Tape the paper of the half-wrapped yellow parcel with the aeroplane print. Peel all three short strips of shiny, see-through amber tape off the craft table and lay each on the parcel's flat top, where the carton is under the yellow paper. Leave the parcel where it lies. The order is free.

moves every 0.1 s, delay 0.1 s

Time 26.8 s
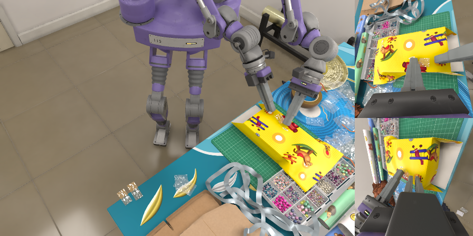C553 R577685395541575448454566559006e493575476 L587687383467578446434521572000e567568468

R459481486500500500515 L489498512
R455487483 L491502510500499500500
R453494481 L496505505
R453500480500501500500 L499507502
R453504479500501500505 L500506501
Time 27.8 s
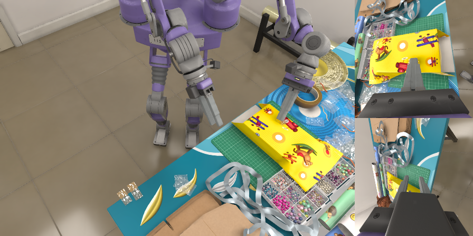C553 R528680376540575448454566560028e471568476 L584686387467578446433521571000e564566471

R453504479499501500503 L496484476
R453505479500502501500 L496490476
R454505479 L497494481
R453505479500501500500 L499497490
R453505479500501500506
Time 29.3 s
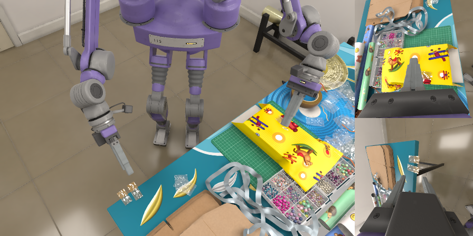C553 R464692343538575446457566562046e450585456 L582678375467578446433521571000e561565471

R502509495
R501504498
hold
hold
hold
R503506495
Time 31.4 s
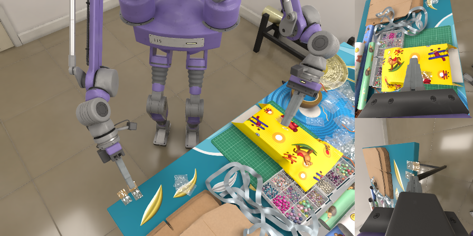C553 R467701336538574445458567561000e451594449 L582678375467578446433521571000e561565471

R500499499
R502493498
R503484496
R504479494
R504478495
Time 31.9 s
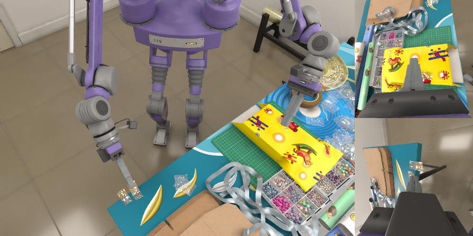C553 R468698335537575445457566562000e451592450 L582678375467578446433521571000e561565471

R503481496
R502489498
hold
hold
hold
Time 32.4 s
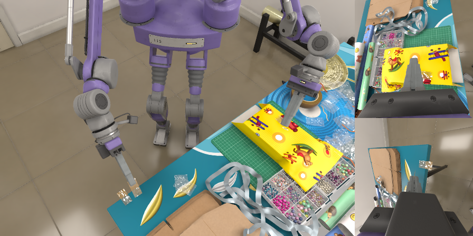C553 R469690333537575446457566562000e452589453 L582678375467578446433521571000e561565471

R509492504
R520483510
R530476515500499500500
R538472518
R542474521
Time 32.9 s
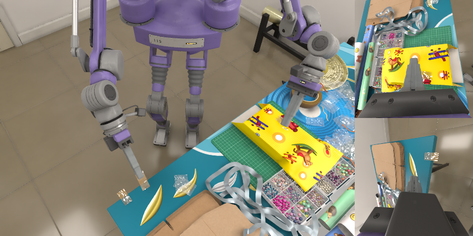C553 R477683337538575446457566561000e455583457 L582678375467578446433521571000e561565471

R544479522
R546485522500499500500
R548491523
R549496524500498500500
R549500524
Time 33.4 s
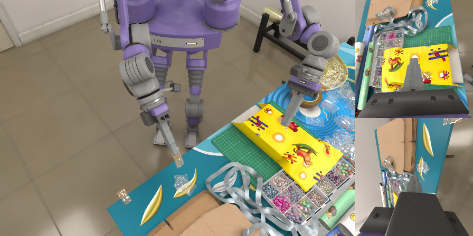C553 R500673348538575446456566561000e464573468 L582678375467578446433521571000e561565471

R549501524500499499500
R549501524500499499500
R549501524
R549501524500499500500
R549502524
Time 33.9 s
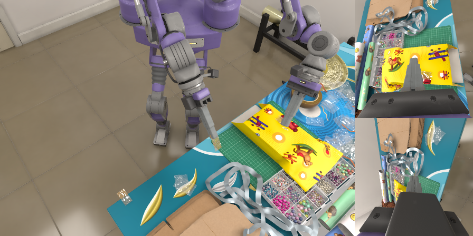C553 R530673362540575447455566560000e472570473 L582678375467578446433521571000e561565471

R549502524501498500500
R548501523
R546501522500499500500
R541502519
R536503516500499500500
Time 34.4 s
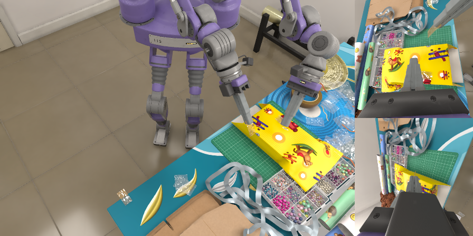C553 R557674375541575448453566559000e481571475 L582678375467578446433521571000e561565471

R534504512
R533505509
R528506505
R521505502
R511503501
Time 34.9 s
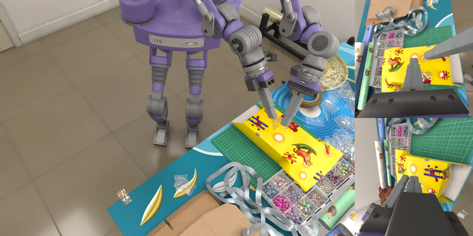C553 R575676381541575448453566559000e490575474 L582678375467578446433521571000e561565471

hold
R500500500
hold
R500501500 L500501500
R499505500 L500506500
R499510501 L499510501
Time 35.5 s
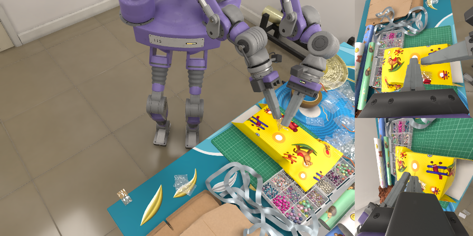C553 R578677382541575448453566559000e492577474 L582678375467578446433521571000e561565471

R498512503 L498512503
R496513505 L496513505
R496512504 L496512505
R497511503 L497511503
R499508502 L499511501
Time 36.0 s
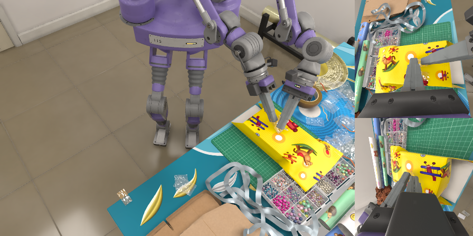C553 R577683383541575448453566559000e493579472 L580685377467578446433522571000e563567468

R500506501500500500514 L500509501
R500503500500500500508 L500505500
L500504500
hold
R500500500 L500504500501501499500
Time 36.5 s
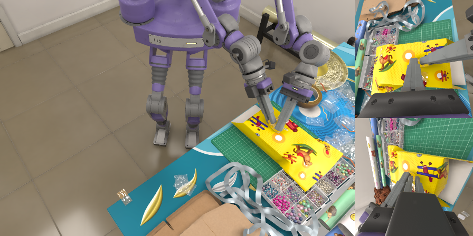C553 R576686384541575448453566559006e494580471 L580687377467577446433522571000e564569466

R498500503
R495500506
R493500508
R492500510
R491499511
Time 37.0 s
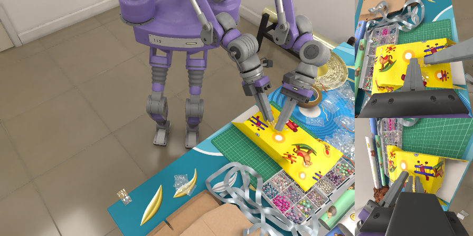C553 R574686386541575448453566559006e493578473 L580687377467577446434522572000e564569466

R492500510
R496500506
hold
hold
hold
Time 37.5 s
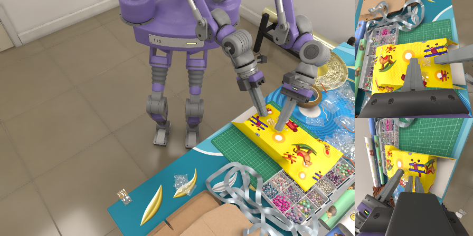C553 R571686391541575448453566559006e491576475 L580687377467577446434522572000e564569466

hold
hold
R500501499
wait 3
R491493497500500500505 L499499500
R480486493500500500510 L498495502
R467482490 L493495508
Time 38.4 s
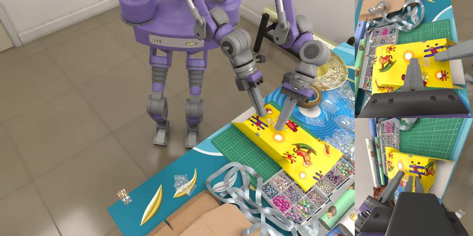C553 R568684390541575448453566559006e490575475 L580687378467578446434522572000e564568467

R458482487500500500512 L489498513
R454487483 L492502511
R453494480 L496505506
R453501479 L499507501
R453505479500500500505 L500506500
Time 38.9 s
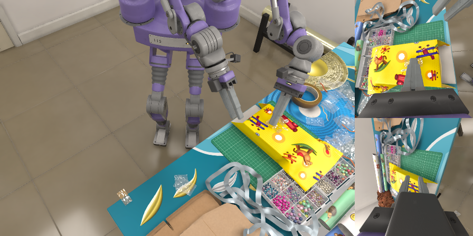C553 R547677382541575448453566559023e477568478 L576687382467578446434522572000e562566469

R453505479
R454505478 L500503499
R454506477500499500500 L499493496
R454506477499499500505 L499483490
R453505478 L499483480
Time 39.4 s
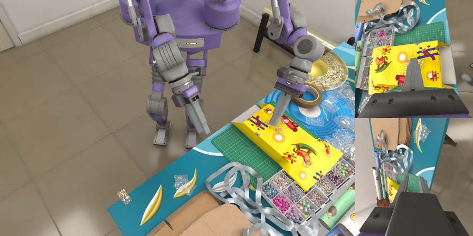C553 R518680369542575449453566558033e469569473 L576685381467578447434521572000e561566470

R453505479500500500503 L499489473
R454505479 L499494473
R454505478 L499497479
R453505479 L499499489
R453505479500500500505
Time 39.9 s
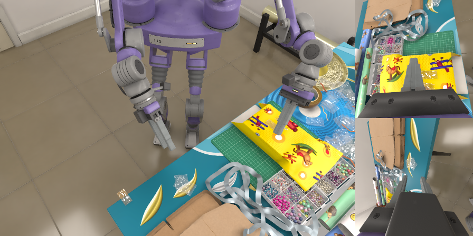C553 R492683357542575449452567558036e460573467 L575680369467578447434521572000e560567468

R453505479
R454506479499500500505
R460506480
R466506482
R471508483500500500500
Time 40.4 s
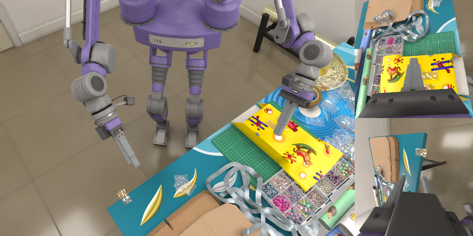C553 R468686345543574448452567557046e451580460 L575680368467578447434522572000e560567468

R475511483
R480515482
R486518482
R495518486
R501514491
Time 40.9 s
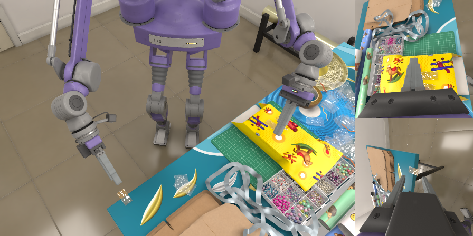C553 R456694336543574448453567557046e446591452 L575680368467578447434522572000e560567468

R502508495
R501504498
hold
R501501500
hold
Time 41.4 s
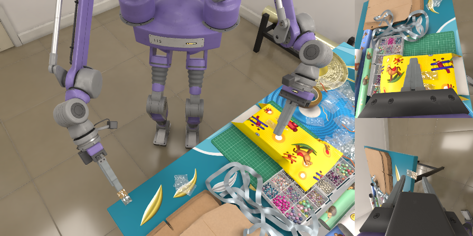C553 R457697334543574448453567557046e445595449 L575680369467578447434522572000e560567468

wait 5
R499499500
hold
hold
hold
R504506497
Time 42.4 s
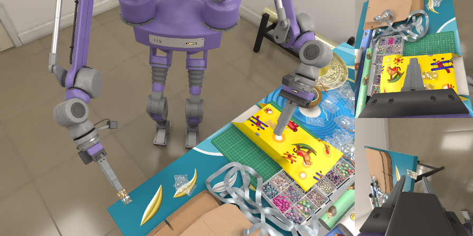C553 R457697334543574448453567557046e445595449 L575680369467578447434522572000e560567468

R507512493
R507513491
R506511492500499500500
R504506496
hold
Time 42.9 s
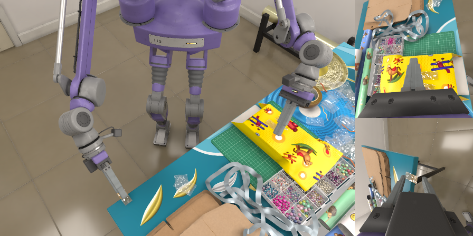C553 R460702330543574449452567557046e446600446 L575680368467578447434522572000e560567468

R500500500
R500500500500500500460
R500500500500500500460
R500500500500500500460
hold
R500500500500500500468
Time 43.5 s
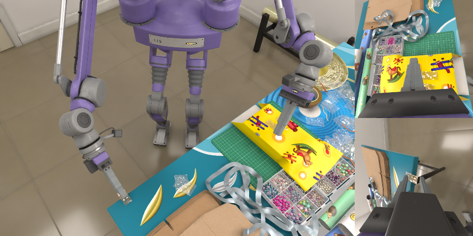C553 R460702330543574449452567556025e446601446 L575680369467578447434522572000e560567468

hold
hold
hold
R500501500
R501496499
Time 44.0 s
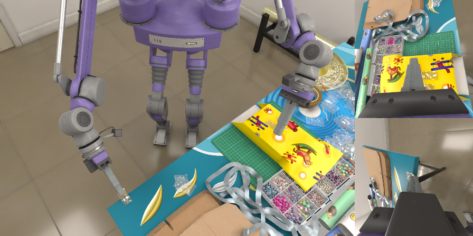C553 R460702330544574448453568556000e446600446 L575680369467578447434522572000e560567468

R503489497
R504483495
R504483495
R504483495
R503488497
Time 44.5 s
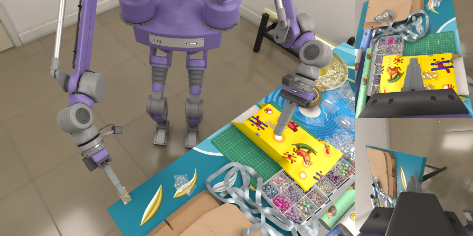C553 R462694328543574449452567557000e447598448 L575680368467578447434522572000e560567468

R501495499
R500499499
hold
R500500500
R504496503
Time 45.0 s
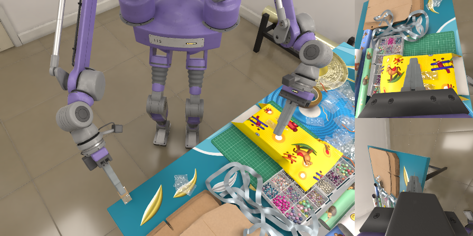C553 R463692327543574449452567556000e448597448 L575680368467578447434522572000e560567468

R512489506
R521480510
R530472514
R536470517
R539473519500501500500
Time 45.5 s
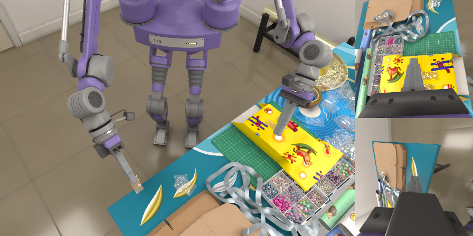C553 R473682333543574449452567556000e452588453 L575680368467578447434522572000e560567468

R541478519
R543484520
R544490521
R545495522501500500500
R546499522
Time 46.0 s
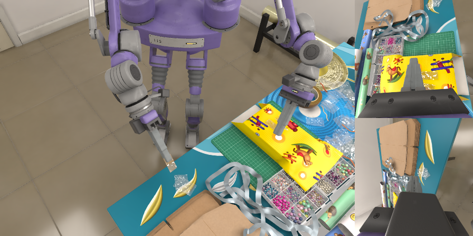C553 R495673343543574448453567557000e460576463 L575680369467578447434522572000e560567468

R546500522
R546501522
R545501522500501500500
R545501522
R546501522
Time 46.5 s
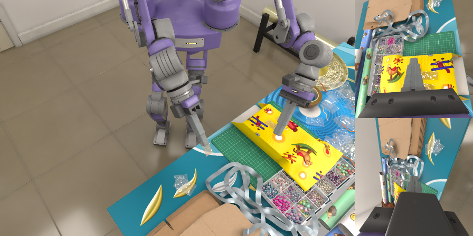C553 R523673356542575448453567558000e469572469 L575680369467578447434522572000e560567468

R546501522
R546501522
R545502521501500500500
R542502520
R539502517
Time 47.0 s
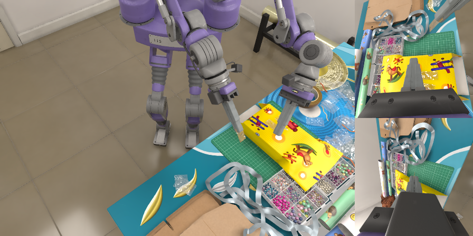C553 R546674367542575449453566558000e477572472 L575680369467578447434522572000e560567468

R534503514500501500500
R531505511
R531507509
R528509506
R522509502
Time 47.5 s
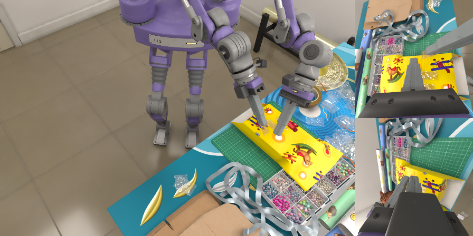C553 R567676375541575448454566559000e486575473 L575680369467578447434522572000e560567468

R514506501
R505503500
hold
R500500500
hold
R500503500 L500502500
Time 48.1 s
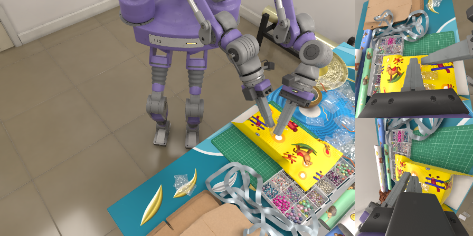C553 R572679375541575448454566559000e490578471 L575680369467578447434522572000e560567468

R499508501 L500507501
R498510502 L499510502
R497510504 L497510504
R496508505 L496508505
R496507504 L497507504
